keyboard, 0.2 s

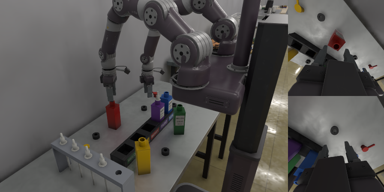R 9 575 1138, 1 100 0, -28 0 96, 56. L -180 494 954, 0 100 0, 7 0 100, 56. Base. Camera 688, -1 46 89, 100 3 0

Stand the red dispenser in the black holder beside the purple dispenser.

R> a16 f26 s8 q6
